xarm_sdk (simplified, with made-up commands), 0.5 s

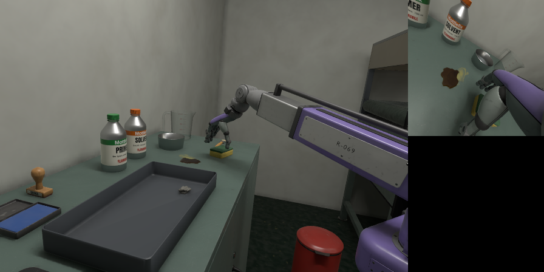R 168 -691 77, 0 0 -100, 34 -94 0, 90, tips 15 -5 122, 21 99 120, 4 100 123, -12 101 120, -28 98 100. Camera 688 170 338, -46 -86 -23, -89 46 6
arm.set_servo_cartesian([168.1, -691.4, 76.7, -179.8, -0.2, 20.1])
arm.set_gripper_position(819)
arm.move_thumb(14.9, -5.3, 122.1)
arm.move_index(20.8, 99.0, 120.5)
arm.move_middle(4.2, 99.8, 123.1)
arm.move_ring(-12.4, 100.8, 119.7)
arm.move_little(-28.1, 98.3, 100.2)

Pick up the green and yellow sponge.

arm.set_servo_cartesian([109.5, -747.1, 69.3, -180.0, 0.1, 21.8])
arm.set_gripper_position(820)
arm.move_index(20.8, 98.8, 120.8)
arm.move_middle(4.5, 100.0, 123.0)
arm.move_ring(-12.3, 100.0, 119.9)
arm.move_little(-28.6, 98.1, 100.6)
